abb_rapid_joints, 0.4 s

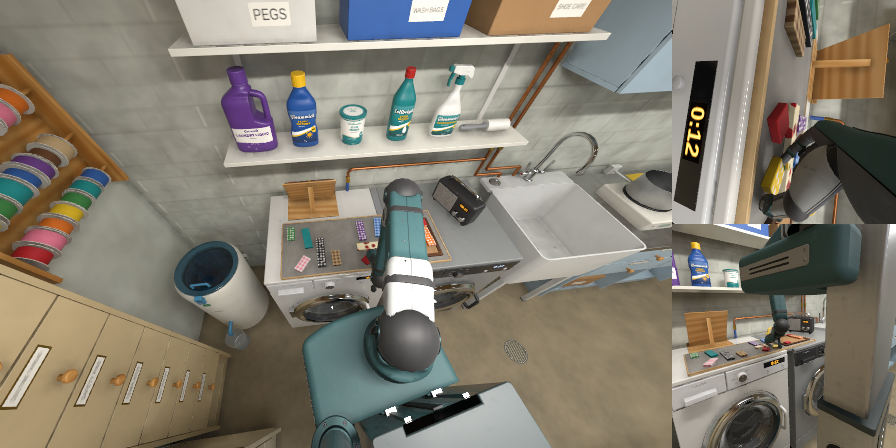R joints 24 79 120 -76 -61, 451 -201 24, 25 -69 -68, 94 34 0, 31, tips 15 15 124, 15 79 125, 6 44 75. Torso joints 864. Base. Camera 12 152 958, 58 -17 -79, -28 -96 0
MoveAbsJ [24.4,79.1,120.0,-76.2,-60.7], vmax, fine, tool0;
g_MoveTo 31.4;
Set_thumb [15.3,14.7,124.1];
Set_index [15.4,78.6,125.2];
Set_middle [6.2,43.5,74.6];
Set_torso [864.2];
Set_base [0.0,0.0,0.0];

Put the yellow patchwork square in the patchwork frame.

g_MoveTo 23.1;
Set_thumb [15.3,20.7,124.1];
Set_index [15.4,73.6,125.2];
Set_middle [6.2,43.5,74.9];
